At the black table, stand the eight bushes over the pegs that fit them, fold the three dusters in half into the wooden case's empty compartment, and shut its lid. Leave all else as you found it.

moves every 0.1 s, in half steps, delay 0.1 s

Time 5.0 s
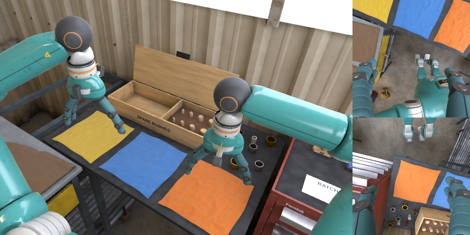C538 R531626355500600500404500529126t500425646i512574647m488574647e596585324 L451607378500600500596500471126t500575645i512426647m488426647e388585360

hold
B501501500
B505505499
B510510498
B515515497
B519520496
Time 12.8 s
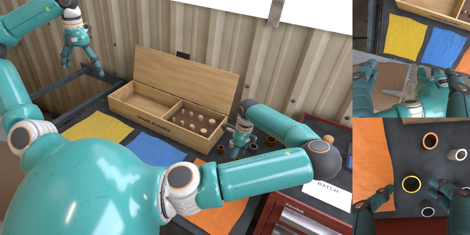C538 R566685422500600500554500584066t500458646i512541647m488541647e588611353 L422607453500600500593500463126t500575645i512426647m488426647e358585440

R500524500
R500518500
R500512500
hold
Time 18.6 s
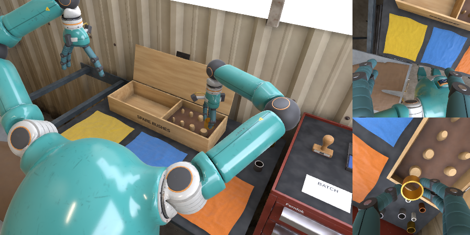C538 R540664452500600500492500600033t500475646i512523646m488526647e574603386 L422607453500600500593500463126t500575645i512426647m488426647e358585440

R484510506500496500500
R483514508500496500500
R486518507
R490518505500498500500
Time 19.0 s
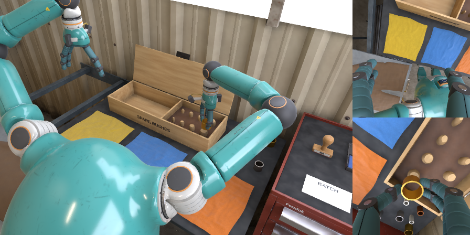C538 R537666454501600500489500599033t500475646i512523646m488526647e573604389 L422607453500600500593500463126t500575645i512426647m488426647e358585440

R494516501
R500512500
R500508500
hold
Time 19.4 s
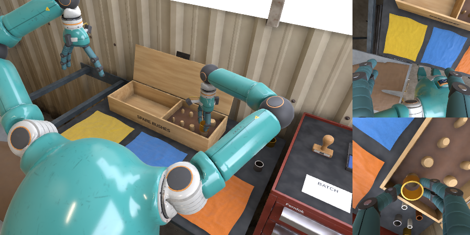C538 R536669454501600500488500599033t500475646i512523646m488526647e573605390 L422607453500600500593500463126t500575645i512426647m488426647e358585440

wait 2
R500500500
R500502500
R500506500
R500508500
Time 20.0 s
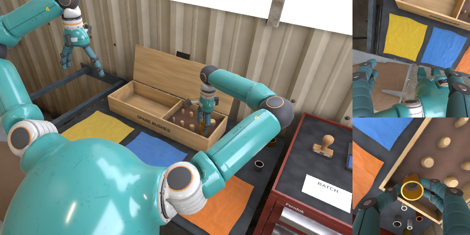C538 R536670454501600500488500599033t500475646i512523646m488526647e573605390 L422607453500600500593500463126t500575645i512426647m488426647e358585440

R500510500
R500510500
R500510500
R500510500
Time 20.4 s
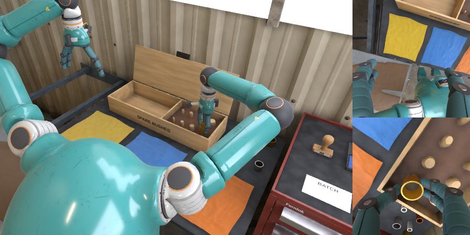C538 R536672454501600500488500599033t500475646i512523646m488526647e573606391 L422607453500600500593500463126t500575645i512426647m488426647e358585440

R500510500
R500510500
R500510500i500490497m500487496
R500508500
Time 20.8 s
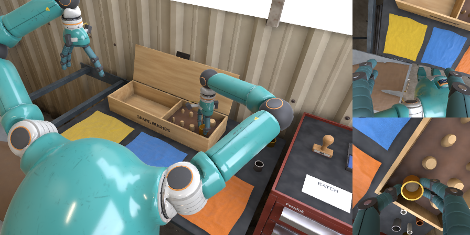C538 R536675454501600500488500599033t500475646i512523646m488526647e573607391 L422607453500600500593500463126t500575645i512426647m488426647e358585440

R500508500
R500510500
R500510500
R500506500
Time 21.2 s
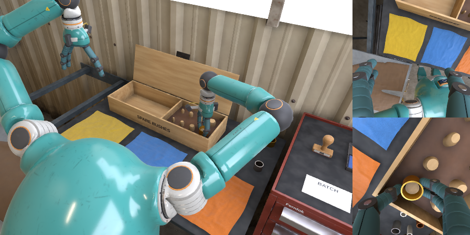C538 R536677454501600500488500599033t500475646i512523646m488526647e573608391 L422607453500600500593500463126t500575645i512426647m488426647e358585440

R500500500
hold
R500500500
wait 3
Rt500508498i500495499m500493499
R499500502t500501500i500499500m500499500
Rt500499500i500501500m500501500
Rt500497500i500503500m500503500
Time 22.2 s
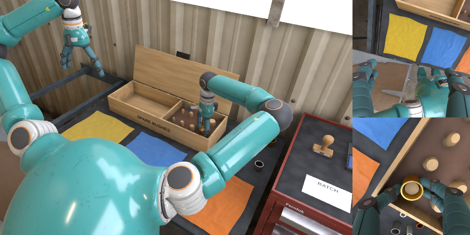C538 R536676455501600500488500599037t500472646i512525647m488528647e573608391 L422607453500600500593500463126t500575645i512426647m488426647e358585440

Rt500497500i500504500m500504500
Rt500494500i500506500m500506500
Rm500504500
Rt500497500i500504500m500501500
hold
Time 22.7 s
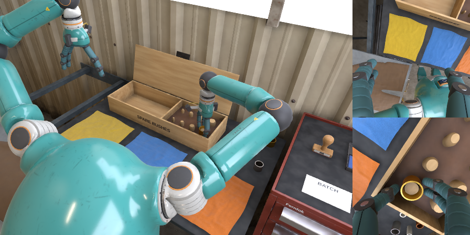C538 R536676455501600500488500599047t500467646i512531647m488531647e573608391 L422607453500600500593500463126t500575645i512426647m488426647e358585440

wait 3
R500494500t500496500i500505500m500505500
R500488500
R501478498m500504500
R504472498
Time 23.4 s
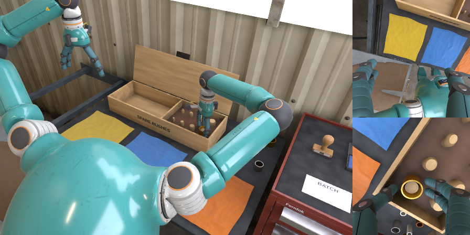C538 R536674454501600500488500599054t500464646i512535647m488535647e573607391 L422607453500600500593500463126t500575645i512426647m488426647e358585440

R516466498500504500500
R528468497500508500500
R548474496500516500500
R570480495500522500500
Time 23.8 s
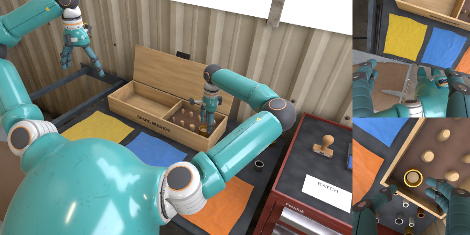C538 R542667454501600500495500600055t500464646i512536647m488536647e575606387 L422607453500600500593500463126t500575645i512426647m488426647e358585440

R585488493500526500500e520496463
R595494493500528500500
R600498496500528500500
R602504497500528500500
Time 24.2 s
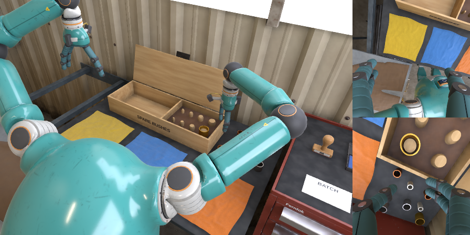C538 R561666452500600500515500599055t500464646i512536647m488536647e579606380 L422607453500600500593500463126t500575645i512426647m488426647e358585440

R600510501501526498500
R600512503499522497500
R598514507498520499500e501512506
R597516508500520500500e499512509
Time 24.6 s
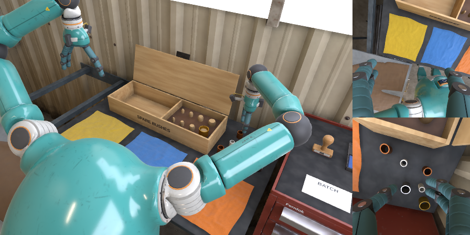C538 R583668452500600499532501595055t500464646i512536647m488536647e581609379 L422607453500600500593500463126t500575645i512426647m488426647e358585440

R597518508501520498500e497514515
R594520506501518498500e496518521
R580524505501514498500
R566528505501510498500
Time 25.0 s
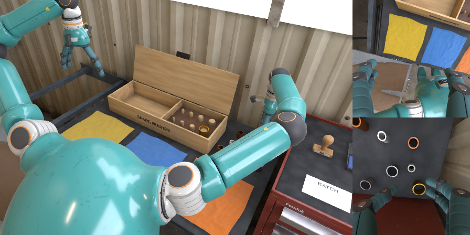C538 R603672454500600500544500590055t500464646i512536647m488536647e580613383 L422607453500600500593500463126t500575645i512426647m488426647e358585440

R547526504501506498500
R528524504501504498500
R515520503
R509514501
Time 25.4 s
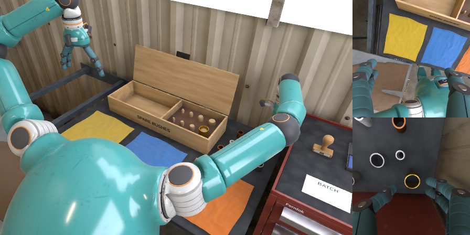C538 R610678454500600500547500588055t500464646i512536647m488536647e579617386 L422607453500600500593500463126t500575645i512426647m488426647e358585440

hold
hold
R500500500
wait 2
R500506500
R500516500
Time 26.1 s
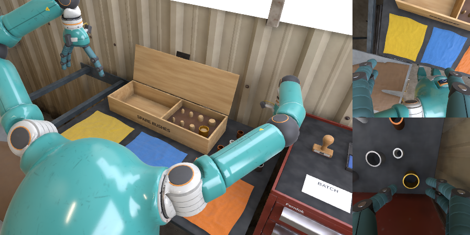C538 R611679454501600500547499588055t500464646i512536647m488536647e579618386 L422607453500600500593500463126t500575645i512426647m488426647e358585440

R500526500
R499532497
R499534497
R501532498
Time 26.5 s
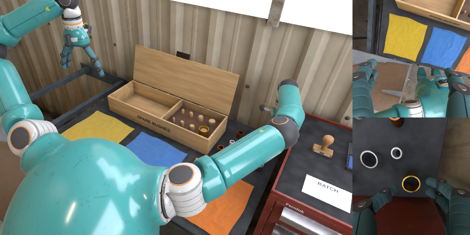C538 R611684454501600500547499588055t500464646i512536647m488536647e580621386 L422607453500600500593500463126t500575645i512426647m488426647e358585440

R500528500
R500520500
hold
R500504500
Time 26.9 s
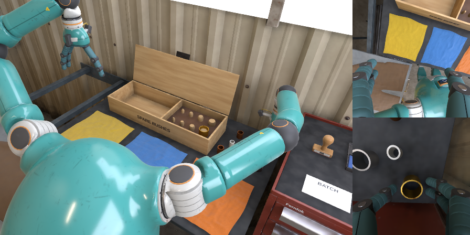C538 R611690454501600500547500588055t500464646i512536647m488536647e580623386 L422607453500600500593500463126t500575645i512426647m488426647e358585440

R500500500
hold
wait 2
Rt500506500i500495500m500495500
hold
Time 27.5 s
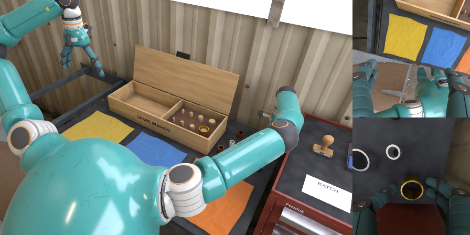C538 R611690454501600500547499588055t500464646i512536647m488536647e580623386 L422607453500600500593500463126t500575645i512426647m488426647e358585440

Ri500495500m500495500
Rt500506500i500495500m500495500
Rt500506500i500495500m500494500
Rt500506500i500495500m500494500
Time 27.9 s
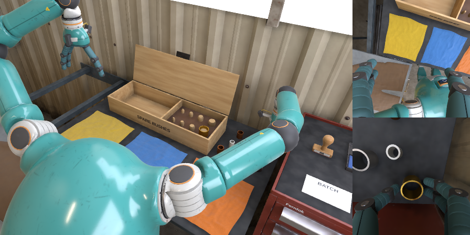C538 R611690454501600500547499588042t500471646i512530647m488530647e580623386 L422607453500600500593500463126t500575645i512426647m488426647e358585440

Rt500506500i500495500m500494500
Rt500501499i500495500m500499499
Ri500495500m500500499
Rt500504499i500499500m500497499
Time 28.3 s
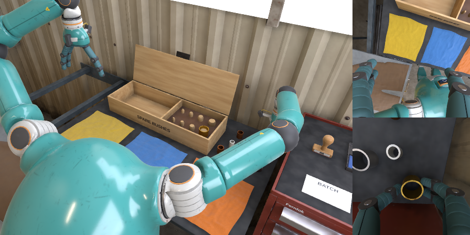C538 R611690454501600500547499588036t500473646i512525647m488527647e580623386 L422607453500600500593500463126t500575645i512426647m488426647e358585440

Rt500510498i500497499m500493499
Rt500514496i500495498m500491498
Ri500493498
Rt500511497m500490498
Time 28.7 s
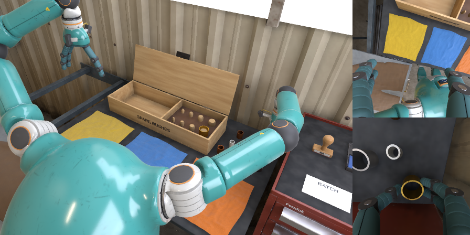C538 R611690454501600500547499588034t500475646i512525647m488527647e580623386 L422607453500600500593500463126t500575645i512426647m488426647e358585440

Ri500492498
hold
Rt500511497
R500498500
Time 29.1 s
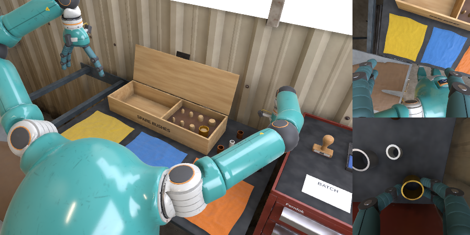C538 R611690454501600500547499588033t500475646i512525647m488527647e580623386 L422607453500600500593500463126t500575645i512426647m488426647e358585440

R500492500t500512497i500492498m500490498
R500480500t500512496m500489497
R500468500t500513496e496480502 Le502500501
R493460500500498500500i500491497
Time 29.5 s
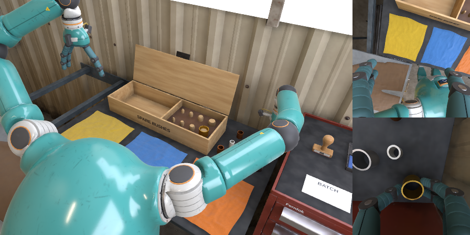C538 R611687454501600500547499588033t500476646i512525647m488527647e580621386 L422607453500600500593500463126t500575645i512426647m488426647e358585440

R483456501500494500500t500514495i500490497m500488497
R469456499500488500500
R455460499497484501500
R444462502497478501500m500487497
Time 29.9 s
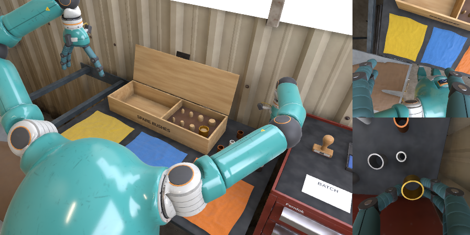C538 R606678454501600500541499591033t500476646i512525646m488527647e580616383 L422607453500600500593500463126t500575645i512426647m488426647e358585440

R434464502500474500500
R428466501500472500500
R429466499500474500500e498474489
R427470502499474502500
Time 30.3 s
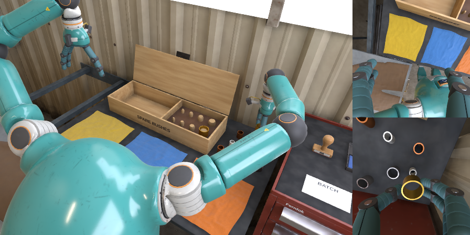C538 R592670454501600500523500597033t500476645i512525646m488527647e580611380 L422607453500600500593500463126t500575645i512426647m488426647e358585440

R429472506499474502500
R429478514499474502500
R430484519500476500500
R429492525500478500500
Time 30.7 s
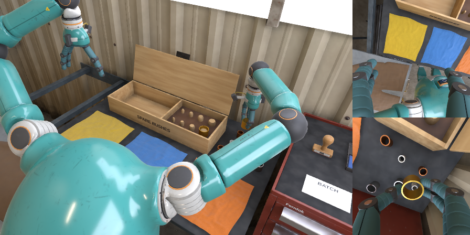C538 R576665456501600500504500600033t500476645i512525646m488527647e578608383 L422607453500600500593500463126t500575645i512426647m488426647e358585440

R429496532499480502500e475492539
R428500537499480502500e471492541
R431500536500480500500
R435502534502482501500
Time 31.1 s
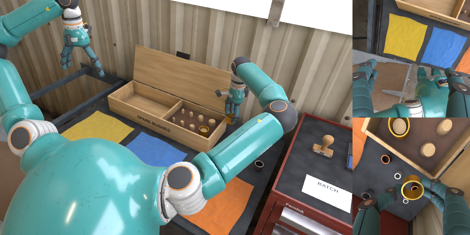C538 R561664463501600499489501599033t500476645i512525646m488527647e573607392 L422607453500600500593500463126t500575645i512426647m488426647e358585440

R440504530502484501500
R450508525500486500500
R464512519500490500500
R477516514
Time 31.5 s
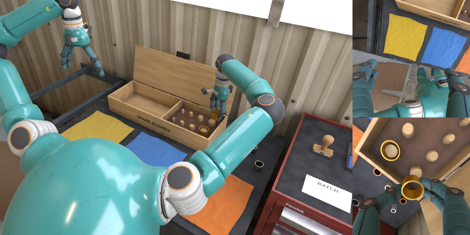C538 R549666470501600500477501597033t500476645i512525646m488527647e568608398 L422607453500600500593500463126t500575645i512426647m488426647e358585440

R488518507
R496516502
R497512501500498500500
hold
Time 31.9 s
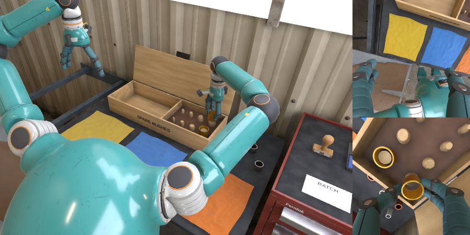C538 R547669471501600500476500597033t500476645i512525646m488527647e567610400 L422607453500600500593500463126t500575645i512426647m488426647e358585440

hold
R500500500
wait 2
R500500500
R501502498
R501506498
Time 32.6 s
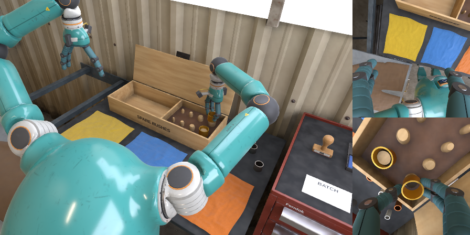C538 R547670471501600500476500597033t500476645i512525646m488527647e567610400 L422607453500600500593500463126t500575645i512426647m488426647e358585440

R501508498
R501508498e500498500
R503510499e499494497
R500510500
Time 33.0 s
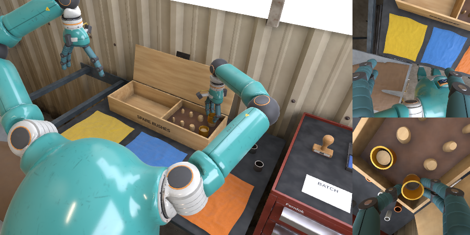C538 R547672471501600500476500597033t500476645i512525646m488527647e567610399 L422607453500600500593500463126t500575645i512426647m488426647e358585440

R500508500
R500510500
R500510500
R500510500
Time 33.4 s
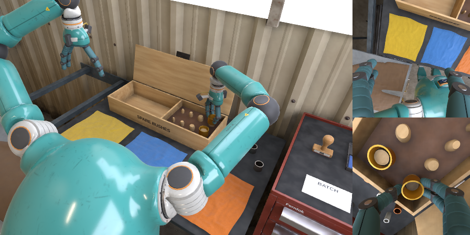C538 R547674471501600500476500597033t500476645i512525646m488527647e568611400 L422607453500600500593500463126t500575645i512426647m488426647e358585440

R500510500
R500510500
R500510500
R500510500
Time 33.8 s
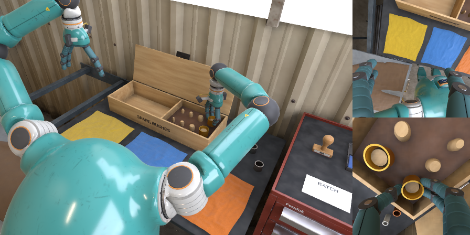C538 R547676471501600500476500597033t500476645i512525646m488527647e568612400 L422607453500600500593500463126t500575645i512426647m488426647e358585440

R500508500
R500498500
hold
hold
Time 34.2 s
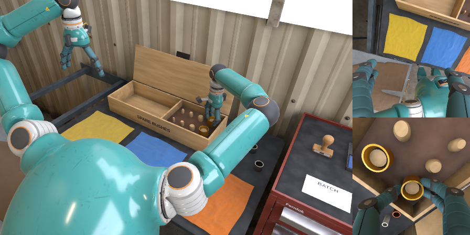C538 R547676471501600500476500597033t500476645i512524646m488526647e568612400 L422607453500600500593500463126t500575645i512426647m488426647e358585440

hold
hold
hold
R500500500t500508498i500494498m500493498
Rt500501500i500499500m500499500
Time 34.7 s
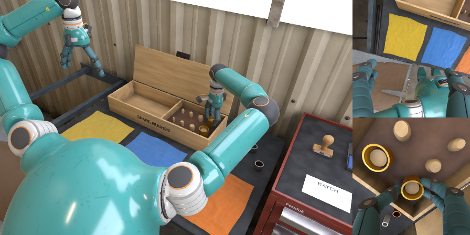C538 R547676471501600500476500597033t500476645i512524646m488526647e568612400 L422607453500600500593500463126t500575645i512426647m488426647e358585440

Rt500499500i500501500m500501500
Rt500498500i500502500m500503500
Rt500497500i500504500m500504500
Rt500497500i500504500m500504500
Rm500502500
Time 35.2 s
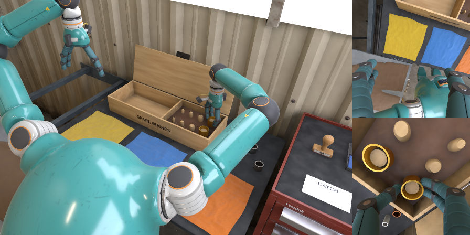C538 R547676471501600500476500597041t500472646i512528646m488530647e568612400 L422607453500600500593500463126t500575645i512426647m488426647e358585440

Rt500497500m500500499
Rm500499500
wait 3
R500496500t500499500i500501501m500501500
R500490500i500501501
R500478500i500501500
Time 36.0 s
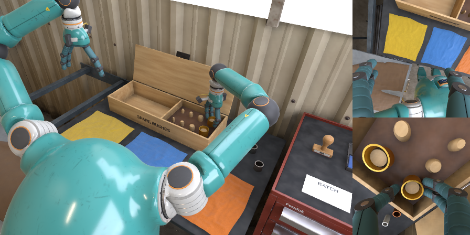C538 R547676471501600500476500597045t500468646i512530647m488530647e568611400 L422607453500600500593500463126t500575645i512426647m488426647e358585440

R502472497
R506468487500502500500
R509468475500504500500
R518474454500506500500
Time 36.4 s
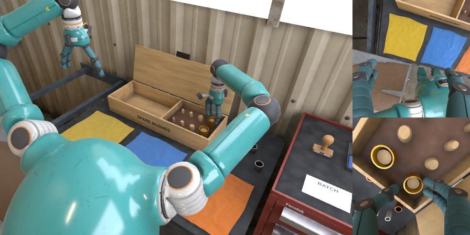C538 R548670469501600500477500597046t500468646i512531647m488531647e569609397 L422607453500600500593500463126t500575645i512426647m488426647e358585440

R526486438500508500500
R537496429500508500500
R546502425500508500500e542494425
R554508425499506502500e537496424
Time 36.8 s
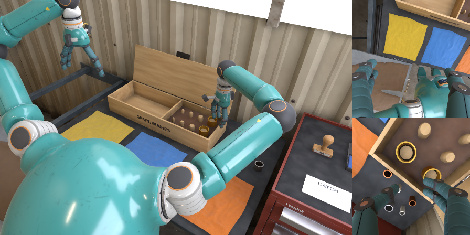C538 R554667455501600500482500598046t500468646i512531647m488531647e578607382 L422607453500600500593500463126t500575645i512426647m488426647e358585440

R556512432499504502500
R560516434498504499500
R562516438
R562516438500502500500
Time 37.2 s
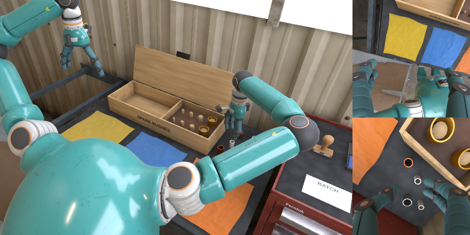C538 R566670441501600500485500599046t500468646i512531647m488531647e585608366 L422607453500600500593500463126t500575645i512426647m488426647e358585440

R562516438499502502500
R562516438
R560518441498502499500
R553520448
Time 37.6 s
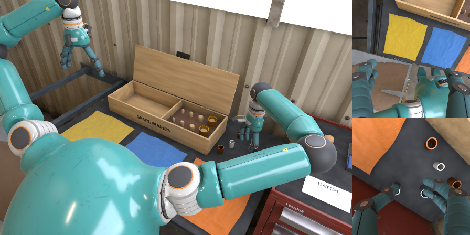C538 R580673427500600500486500599046t500468646i512531647m488531647e588611351 L422607453500600500593500463126t500575645i512426647m488426647e358585440

R541524460500502500500
R527530473
R515534484
R507538493
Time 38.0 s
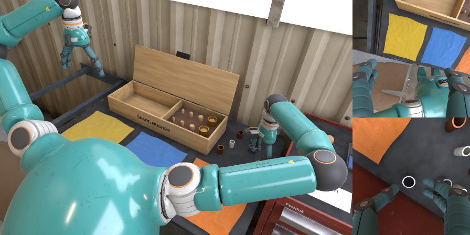C538 R588679419500600500488500599046t500468646i512531647m488531647e588612345 L422607453500600500593500463126t500575645i512426647m488426647e358585440

R504538498
R500536500
R499530502
R500522500
